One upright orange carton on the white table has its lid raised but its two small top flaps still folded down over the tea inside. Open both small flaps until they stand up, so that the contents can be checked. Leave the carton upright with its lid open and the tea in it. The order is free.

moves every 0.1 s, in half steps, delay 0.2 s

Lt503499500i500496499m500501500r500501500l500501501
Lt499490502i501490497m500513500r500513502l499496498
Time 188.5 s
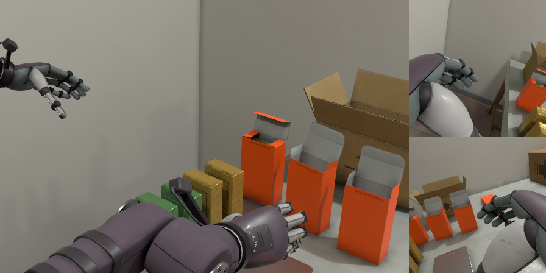C526 R515630437490560580595481526114t515476637i521609641m504609641r487610636l472611618e428614325 L426631562578562491484506401114t515524637i521391641m504391641r487390636l472389618e347601456

Lt496487503r498513502l498503502
Lt495469505m498510502r495514501l495512506
Lt498468503m499513499r496514500l495512506
Lt501469501m500513499r498513500l495512505
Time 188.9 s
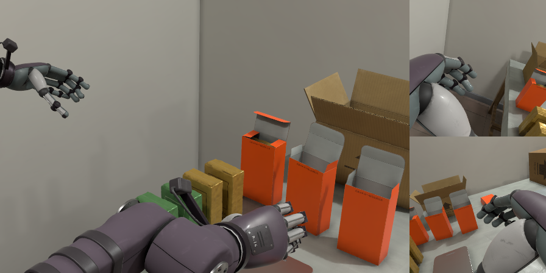C526 R515630437490560580595481526114t515476637i521609641m504609641r487610636l472611618e428614325 L426631562578562491484506401092t512500642i522381638m503404642r484406638l468397622e347601456

Lt504470496m502513498r501513499l496512504
Lt505471494m501512497r502513498l497513504
Lt505472491m501512497r502512498l497513503
Lt505474488m500512496r502512497l498513502
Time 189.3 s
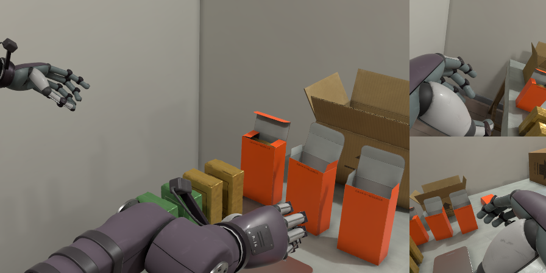C526 R515630437490560580595481526114t515476637i521609641m504609641r487610636l472611618e428614325 L426631562578562491484506401049t515465639i522381638m504421639r484422637l463411627e347601455

Lt504481490m500512496r502512497l499513502
Lt502487492m500511495r502512496l500513501
Lt502491493m500511495r501511496l501512500
Lt502492492m500511494r501511495l503512500
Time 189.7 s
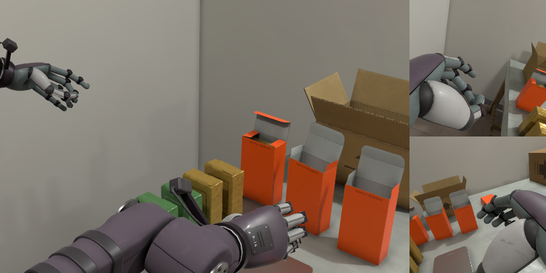C526 R515630437490560580595481526114t515476637i521609641m504609641r487610636l472611618e428614325 L426631562578562491484506401014t521437627i522381638m504437633r487438633l461428630e347601455

Lt502492491m500510494r501511495l504511499
L506500500502500501500m501510493r502510494l504511499
L529504502505502506500m501509493r502510494l504511498
L559510505510506509500m500509493r502509493l504511497
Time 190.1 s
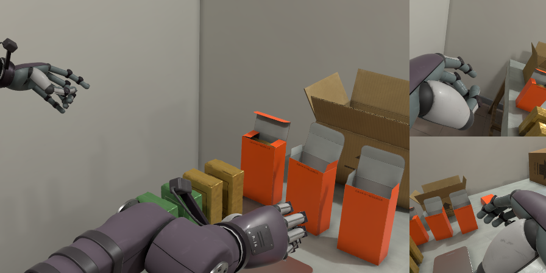C526 R515630437490560580595481526114t515476637i521609641m504609641r487610636l472611618e428614325 L426631562578562491484506401000t523427617i522381638m505450625r488453626l465443629e347601455

L593518509516508517500m500508492r501509493l504511497
L615524512519510520500m500508492r501509492l504511496
L629528514523512522500t500501501m500507492r501508492l504510496
L633530515525512522500m500507491r501507492l504510495
